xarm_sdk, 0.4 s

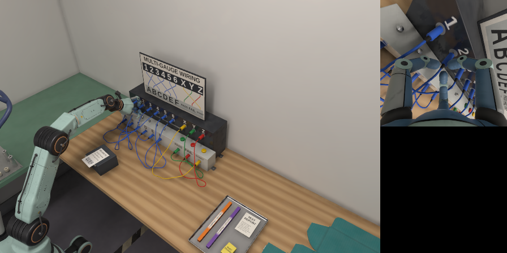R 755 130 153, 79 -1 -61, 30 -87 40, 19, tips 0 -17 133, 15 9 132, -16 9 132. Base. Camera -121 -981 1186, 58 49 -65, 63 -78 -3
arm.set_servo_cartesian([755.3, 129.5, 152.6, 147.0, -43.3, 43.0])
arm.set_gripper_position(112)
arm.move_thumb(0.0, -17.2, 132.5)
arm.move_index(14.8, 8.5, 132.1)
arm.move_middle(-15.6, 8.7, 132.4)
base.move(0.0, 0.0, 0.0)

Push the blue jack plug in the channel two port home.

arm.set_servo_cartesian([755.4, 129.6, 152.6, 147.0, -43.3, 43.0])
arm.set_gripper_position(33)
arm.move_thumb(0.0, -9.6, 132.6)
arm.move_index(8.4, 5.3, 132.2)
arm.move_middle(-9.1, 5.4, 132.5)
base.move(0.1, -0.1, 0.0)
